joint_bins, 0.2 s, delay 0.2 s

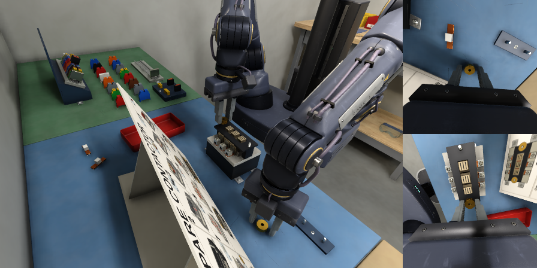R joints -38 31 -4 96 -16 66 146, 409 -6 121, 0 0 -100, 97 -23 0, 24. L joints -7 38 -11 86 -16 56 16, 528 239 21, 0 0 -100, -16 99 0, 37. Torso joints 462. Camera 834 342 479, -55 -56 -61, -74 67 5

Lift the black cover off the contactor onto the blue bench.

133 128 134 129 125 128 103 45 128 128 128 128 128 128 128 87 128
